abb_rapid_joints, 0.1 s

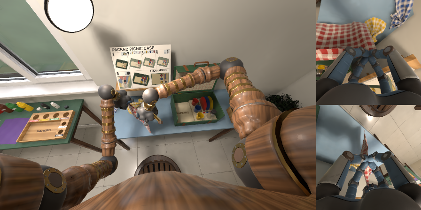R joints 29 80 -109 130 65 -72 22, 434 36 311, 3 18 -98, 11 98 19, 7, tips 0 -13 175, 11 -2 173, -1 13 174, -12 0 174. L joints 34 8 -40 128 12 -111 -82, 599 169 312, 36 -16 -92, 13 98 -12, 5, tips 0 14 174, 10 3 173, -1 -11 173, -10 -1 172. Torso joints 555. Base. Camera 106 -9 1005, 53 -7 -84, -13 -99 0
T_ROB_R: MoveAbsJ [29.0,80.1,-109.4,130.2,64.8,-72.4,22.1], vmax, fine, tool0;
T_ROB_R: g_MoveTo 6.9;
T_ROB_R: Set_thumb [0.0,-13.4,174.6];
T_ROB_R: Set_index [10.6,-2.5,172.7];
T_ROB_R: Set_middle [-1.0,13.1,173.8];
T_ROB_R: Set_ring [-12.3,-0.1,173.6];
T_ROB_L: MoveAbsJ [34.0,8.0,-40.2,128.4,12.5,-111.2,-82.2], vmax, fine, tool0;
T_ROB_L: g_MoveTo 4.9;
T_ROB_L: Set_thumb [0.0,13.6,174.4];
T_ROB_L: Set_index [10.0,2.8,172.7];
T_ROB_L: Set_middle [-0.6,-10.9,172.7];
T_ROB_L: Set_ring [-9.7,-0.9,171.9];
Set_torso [554.7];
Set_base [0.0,0.0,0.0];

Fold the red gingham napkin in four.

T_ROB_R: MoveAbsJ [27.9,77.8,-108.1,130.1,64.5,-74.6,30.5], vmax, fine, tool0;
T_ROB_R: g_MoveTo 0.0;
T_ROB_R: Set_thumb [0.0,8.1,159.0];
T_ROB_R: Set_index [-18.2,-0.3,149.4];
T_ROB_R: Set_middle [-0.1,-18.5,148.8];
T_ROB_R: Set_ring [19.4,0.0,148.8];
T_ROB_L: MoveAbsJ [32.9,9.5,-42.0,127.3,11.7,-110.7,-87.9], vmax, fine, tool0;
T_ROB_L: g_MoveTo 0.0;
T_ROB_L: Set_thumb [0.0,-7.6,159.3];
T_ROB_L: Set_index [-18.3,0.3,148.9];
T_ROB_L: Set_middle [-0.4,18.7,149.7];
T_ROB_L: Set_ring [17.8,0.2,150.1];
Set_base [-0.1,0.1,0.0];
